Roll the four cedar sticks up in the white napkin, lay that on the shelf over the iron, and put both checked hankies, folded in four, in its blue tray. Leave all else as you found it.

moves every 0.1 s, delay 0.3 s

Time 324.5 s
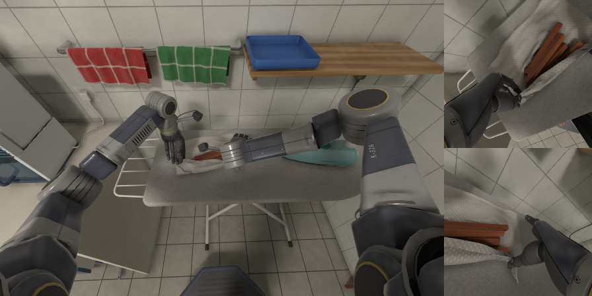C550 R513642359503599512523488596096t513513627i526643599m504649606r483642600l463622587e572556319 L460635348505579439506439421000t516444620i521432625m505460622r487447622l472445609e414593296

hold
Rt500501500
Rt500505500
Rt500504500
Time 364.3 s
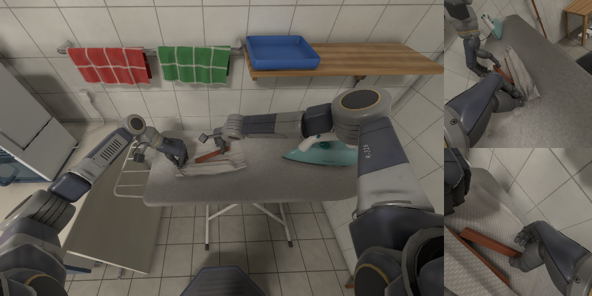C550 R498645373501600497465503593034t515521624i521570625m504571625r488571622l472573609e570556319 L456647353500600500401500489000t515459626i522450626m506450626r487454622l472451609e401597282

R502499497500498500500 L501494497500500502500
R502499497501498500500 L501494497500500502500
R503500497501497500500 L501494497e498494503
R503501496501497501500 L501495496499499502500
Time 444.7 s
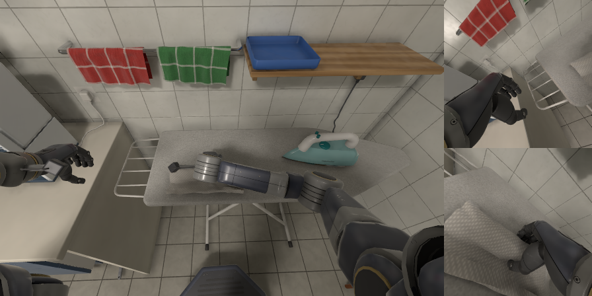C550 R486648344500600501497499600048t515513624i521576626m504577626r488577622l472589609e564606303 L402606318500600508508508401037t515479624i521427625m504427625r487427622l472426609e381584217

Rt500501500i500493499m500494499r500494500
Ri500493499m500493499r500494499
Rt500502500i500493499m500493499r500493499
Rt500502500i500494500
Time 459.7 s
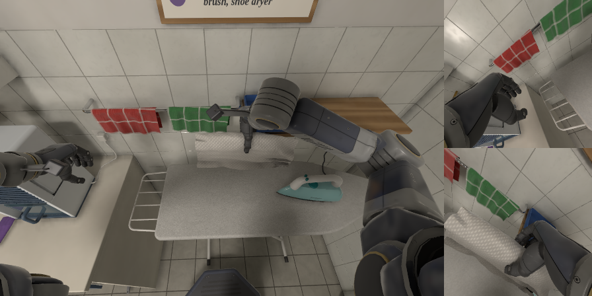C550 R519593342500600503497497600047t516502624i521564626m504563626r487562622l472590609e590576309 L401606318499600509508509401037t515479624i521427625m504427625r487427622l472426609e381584217

R545482501501499500500e529502468
R545486501
R544489502
R543491503501500500500
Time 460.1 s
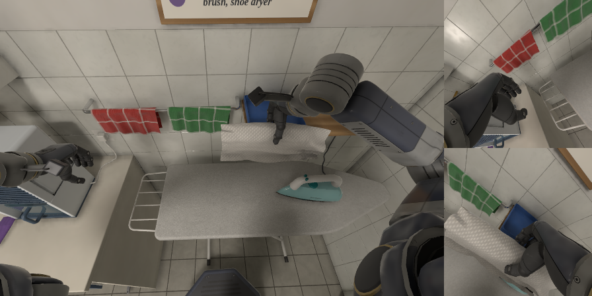C550 R539584342500600504496496600047t516502624i521564626m504563626r487562622l472590609e607568297 L401606318499600509508509401037t515479624i521427625m504427625r487427622l472426609e381584217

R543493505502500500500e515509470
R544495507e512507472
R545495510501500500500e510508475
R545495512502499500500
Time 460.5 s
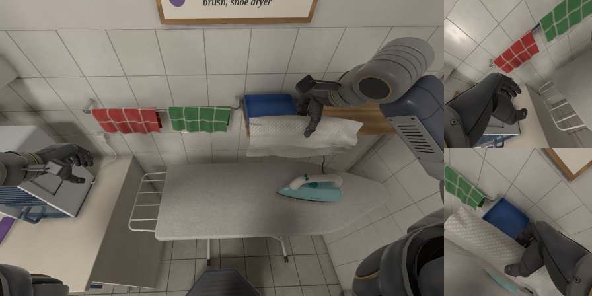C550 R558579344500600506495494600047t516502624i521564626m504563626r487562622l472590609e616571283 L401606318499600509508509401037t515479624i521427625m504427625r487427622l472426609e381584217

R544496514
R542496516
R541497516502500499500
R538497516
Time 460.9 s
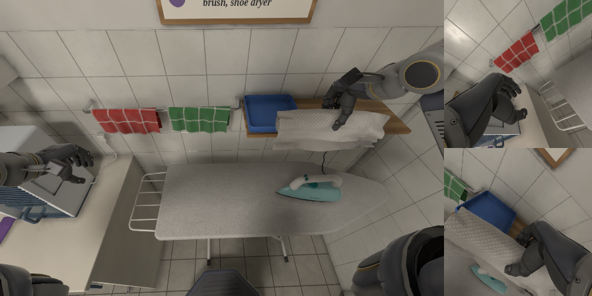C550 R578578350499600508494492600047t516502624i521564626m504563626r487562622l472590609e621575272 L401606318499600509508509401037t515479624i521427625m504427625r487427622l472426609e381584218

R535498516502500500500
R532499518502500500500
R530500520502500500500
R529500522502500500500
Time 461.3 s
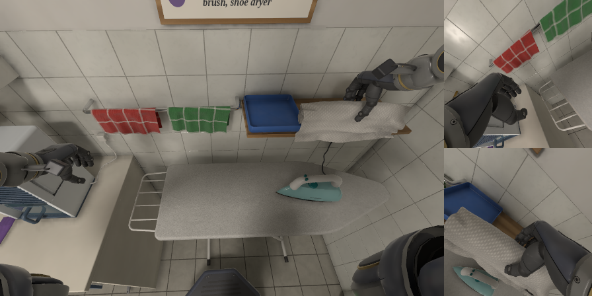C550 R596577358500600510494490599047t516502624i521564626m504563626r487562622l472590609e621576270 L401606318499600509508509401037t515479624i521427625m504427625r487427622l472426609e381584217

R529500523502500500500
R526501524502500499500
R522501524502500499500
R516501522502500500500
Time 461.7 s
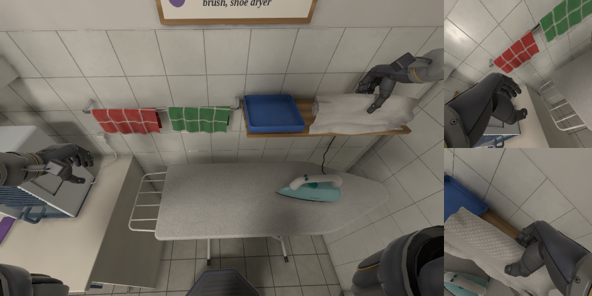C550 R610577368499599512494488599047t516502624i521564626m504563626r487562622l472590609e620575273 L401606318499600509508509401037t515479624i521427625m504427625r487427622l472426609e381584217

R511501520503501500500
R507502518
R503502515502500500500
R501502514
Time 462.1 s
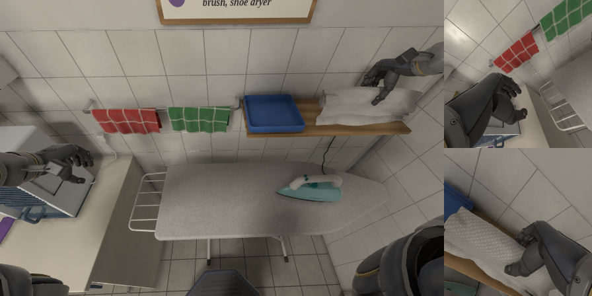C550 R619578379499599514494486599047t516502624i521564626m504563626r487562622l472590609e618572280 L401606318499600509508509401037t515479624i521427625m504427625r487427622l472426609e380584217

R501503514502500499500e496495509
R502504513
R501504512502500500500
R500504511
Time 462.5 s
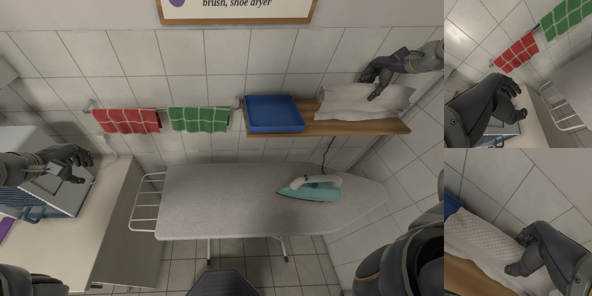C550 R620580387499599517494483598047t516502624i521564626m504563626r487562622l472590609e615571285 L401606318499600509508509401037t515479624i521427625m504427625r487427622l472426609e381584217

R500505509501500500500
R500505509502500500500
R500505507
R499503504501500500500
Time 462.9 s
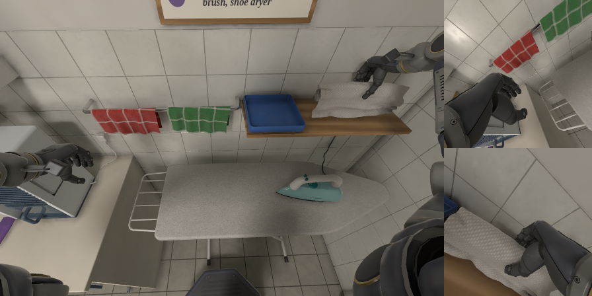C550 R621582393499598519494481598047t516502624i521564626m504563626r487562622l472590609e613570289 L401606318499600509508509401037t515479624i521427625m504427625r487427622l472426609e381584217

hold
hold
hold
hold
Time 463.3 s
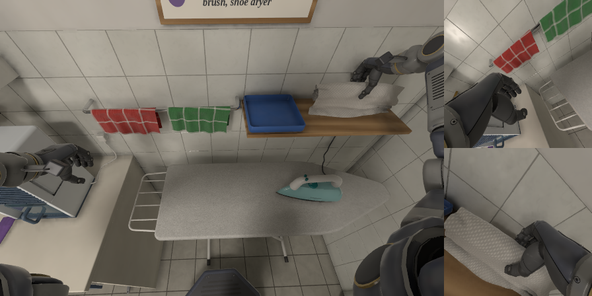C550 R621585396499598521494479598047t516502624i521564626m504563626r487562622l472590609e611570291 L401606318499600509508509401037t515479624i521427625m504427625r487427622l472426609e381584217

R500498498
R499497498
hold
hold
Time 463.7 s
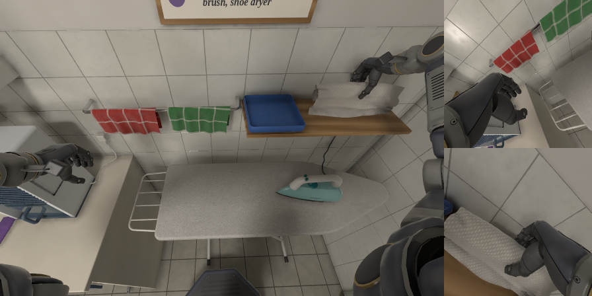C550 R621585396499598521494479598047t516502624i521564626m504563626r487562622l472590609e611571291 L401606318499600509508509401037t515479624i521427625m504427625r487427622l472426609e381584217

hold
hold
hold
hold
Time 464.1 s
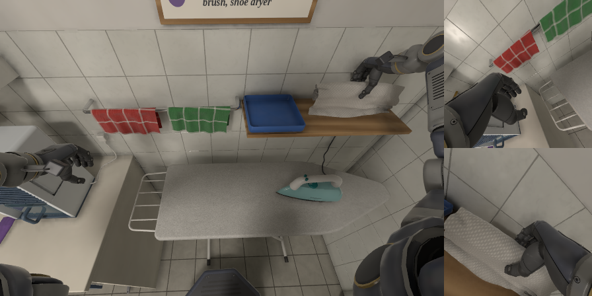C550 R621584396499598521494479598047t516502624i521564626m504563626r487562622l472590609e611570291 L401606318499600509508509401037t515479624i521427625m504427625r487427622l472426609e381584217

R500500495
R500501493500499500500
R500502492499498500500
R500502492
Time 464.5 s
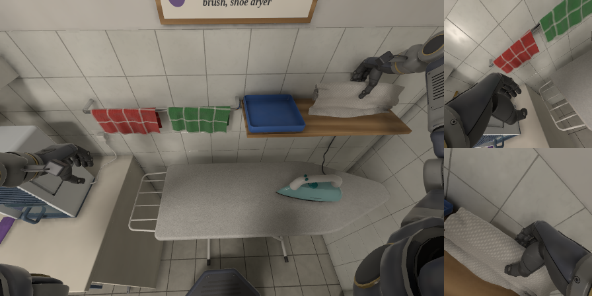C550 R621584396499598521494479598047t516502624i521564626m504563626r487562622l472590609e611570291 L401606318499600509508509401037t515479624i521427625m504427625r487427622l472426609e381584217

R500502492499499500500
R500503491499498500500
R500504491
R500504491499499500500
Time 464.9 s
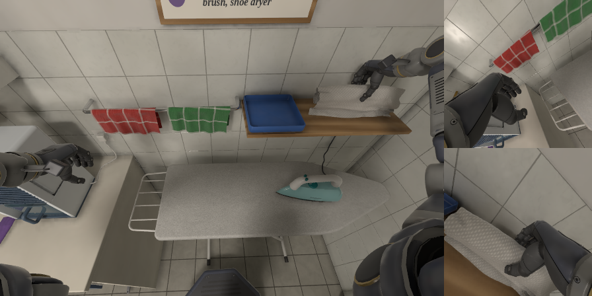C550 R621586393499598520492480598047t516502624i521564626m504563626r487562622l472590609e612572289 L401606318499600509508509401037t515479624i521427625m504427625r487427622l472426609e381584217

R500504491498499500500
R500505491498499500500
R500506491498499500500
R500507491498499500500
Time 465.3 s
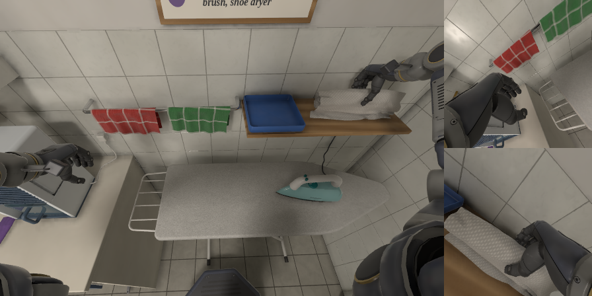C550 R621588390498598518490482598047t516502624i521564626m504563626r487562622l472590609e613574286 L401606318499600509508509401037t515479624i521427625m504427625r487427622l472426609e381584217

R500506492498499500500
R500506492498499499500
R500506492498499499500
R501507491498499500500
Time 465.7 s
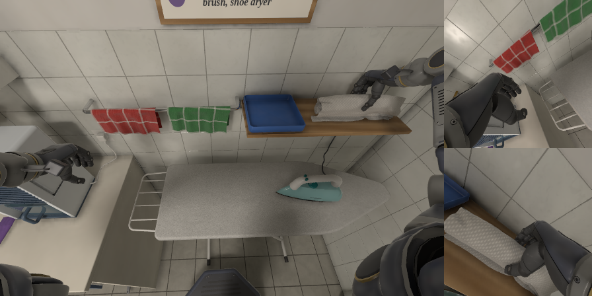C550 R621591386498599515488485598047t516502624i521564626m504563626r487562622l472590609e614576285 L401606318499600509508509401037t515479624i521427625m504427625r487427622l472426609e381584217

R500507491497499500500e502500496
R500507492497499500500
R500506493498499500500
R500507493497500500500
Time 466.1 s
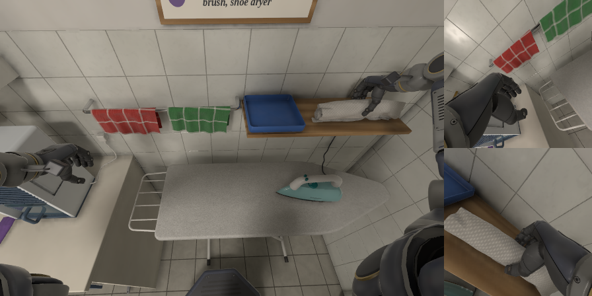C550 R622595383499599511487488598047t516502624i521564626m504563626r487562622l472590609e615578283 L401606318499600509508509401037t515479624i521427625m504427625r487427622l472426609e381584217

R500506493497500499500
R500506494497499499500
R500505495
R499504496499500500500
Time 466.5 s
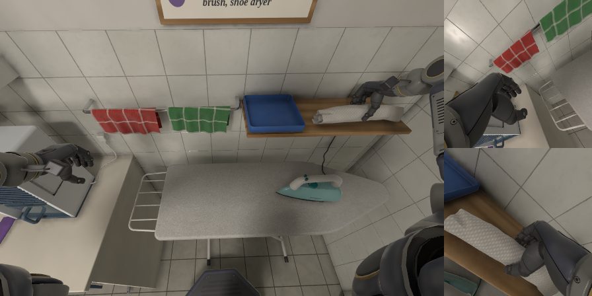C550 R622598380499600507486493599047t516502624i521564626m504563626r487562622l472590609e615578281 L401606318499600509508509401037t515479624i521427625m504427625r487427622l472426609e381584217

R500504495499500500500
R500504496498500500500
R500504496
R499503497499500500500
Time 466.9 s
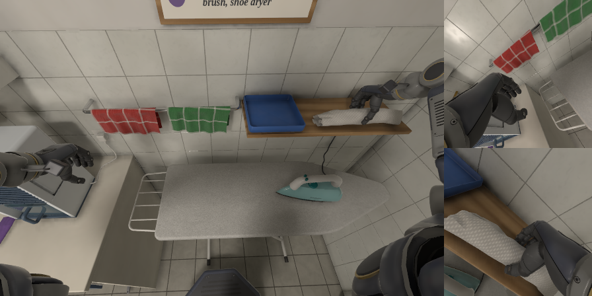C550 R622601379500600504485496599047t516502624i521564626m504563626r487562622l472590609e615579281 L401606318499600509508509401037t515479624i521427625m504427625r487427622l472426609e381584217

R499503497499500500500
R499502498498500499500
hold
R500499499500500500500
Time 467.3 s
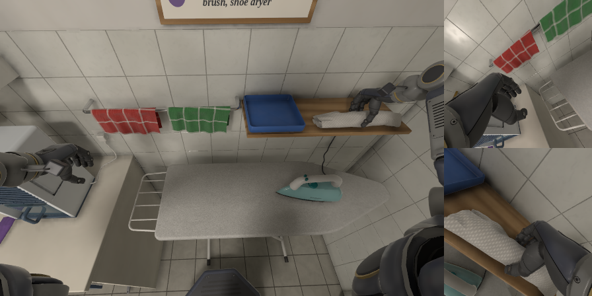C550 R622603378500600502485498599047t516502624i521564626m504563626r487562622l472590609e615580280 L401606318499600509508509401037t515479624i521427625m504427625r487427622l472426609e381584217

hold
hold
R500500498r500497499
R499501498
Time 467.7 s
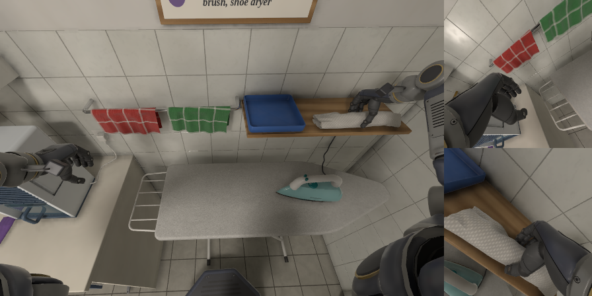C550 R622603377500600501485499599047t516502624i521564626m504563626r487562622l472590609e615580281 L401606318499600509508509401037t515479624i521427625m504427625r487427622l472426609e381584217

R499502499
R500502499
R500502499
R500503499
hold
